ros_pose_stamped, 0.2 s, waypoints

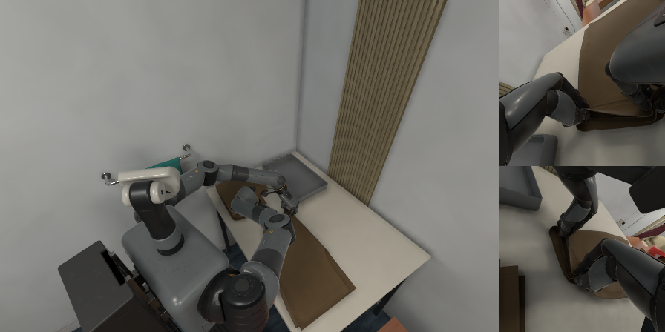R 530 89 27, 0 -1 -100, 41 -91 1, 0, tips 15 38 124, 24 53 125, 6 54 125, -13 48 121. L 638 46 28, -1 0 -100, -10 100 0, 0, tips 17 -35 124, 24 -50 125, 6 -49 125, -13 -48 121. Base. Camera -23 -399 1034, 52 56 -64, 69 -72 -8
right_pose: {position: {x: 0.5304, y: 0.0889, z: 0.0275}, orientation: {x: 0.977, y: 0.211, z: -0.001, w: 0.006}}
right_gripper: {position: 0.0000}
right_thumb: {thumb_x: 0.0152, thumb_y: 0.0382, thumb_z: 0.1237}
right_index: {index_x: 0.0240, index_y: 0.0531, index_z: 0.1254}
right_middle: {middle_x: 0.0056, middle_y: 0.0540, middle_z: 0.1250}
right_ring: {ring_x: -0.0126, ring_y: 0.0477, ring_z: 0.1214}
left_pose: {position: {x: 0.6380, y: 0.0461, z: 0.0275}, orientation: {x: 0.050, y: -0.999, z: 0.000, w: 0.004}}
left_gripper: {position: 0.0000}
left_thumb: {thumb_x: 0.0166, thumb_y: -0.0352, thumb_z: 0.1240}
left_index: {index_x: 0.0237, index_y: -0.0496, index_z: 0.1247}
left_middle: {middle_x: 0.0056, middle_y: -0.0489, middle_z: 0.1249}
left_ring: {ring_x: -0.0126, ring_y: -0.0475, ring_z: 0.1207}
base: {forward: 0.0000, left: 0.0000, turn_left: 0.000}

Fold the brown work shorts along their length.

right_pose: {position: {x: 0.5283, y: 0.0918, z: 0.0273}, orientation: {x: 0.977, y: 0.211, z: -0.001, w: 0.006}}
right_thumb: {thumb_x: 0.0172, thumb_y: 0.0332, thumb_z: 0.1227}
right_index: {index_x: 0.0250, index_y: 0.0641, index_z: 0.1254}
right_middle: {middle_x: 0.0056, middle_y: 0.0660, middle_z: 0.1250}
right_ring: {ring_x: -0.0146, ring_y: 0.0727, ring_z: 0.1234}
left_pose: {position: {x: 0.6381, y: 0.0494, z: 0.0273}, orientation: {x: 0.050, y: -0.999, z: 0.000, w: 0.004}}
left_thumb: {thumb_x: 0.0176, thumb_y: -0.0342, thumb_z: 0.1220}
left_index: {index_x: 0.0247, index_y: -0.0627, index_z: 0.1257}
left_middle: {middle_x: 0.0056, middle_y: -0.0639, middle_z: 0.1249}
left_ring: {ring_x: -0.0146, ring_y: -0.0685, ring_z: 0.1227}
